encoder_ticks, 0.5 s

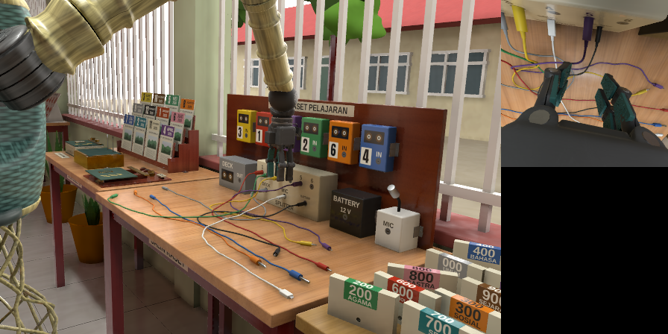R joints 131 20 9 96 -31 -39 40, 787 -314 150, 0 1 -100, -41 -91 -1, 54. Torso joints 690. Base. Camera -325 -1123 425, 76 63 -18, 64 -76 3
3538,2270,2148,3139,1699,1604,2504,54,690,0,0,2048

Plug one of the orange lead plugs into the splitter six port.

3604,2260,2042,3289,1747,1719,2690,60,689,0,0,2048
